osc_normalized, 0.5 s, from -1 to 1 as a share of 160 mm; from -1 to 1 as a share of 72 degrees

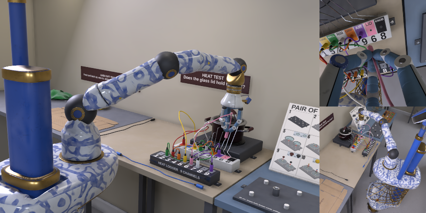R 493 -400 169, -7 3 -100, -85 -53 4, 2, tips 0 -10 146, 8 3 147, -8 4 146. Base. Camera -822 -814 590, 84 48 -24, 50 -87 4

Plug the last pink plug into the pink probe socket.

[0.015, -0.012, -0.341, -0.064, 0.042, -0.131, 0.99, 0.000, 0.000, 0.000, 0.000, 0.000, 0.000, 0.000, 0.000, 0.000, 0.000, 0.000, 0.000]
